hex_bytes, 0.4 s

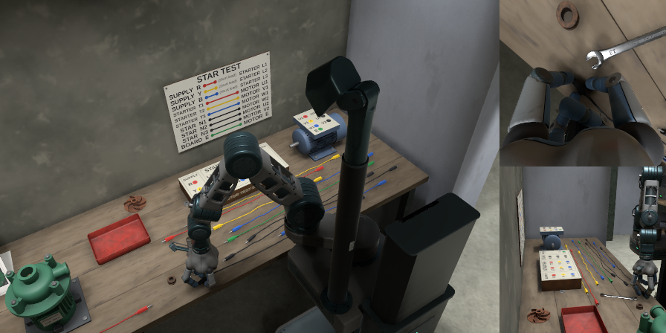R -234 1226 811, -8 100 -4, 85 9 53, 0, tips 0 -35 159, 20 0 158, 0 -23 98, -20 0 157. Base. Camera 2006, -4 67 74, 100 7 0

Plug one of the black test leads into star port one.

800800800800800800FFF8007E47EB7CA8007FD8008008008358007FD800800800
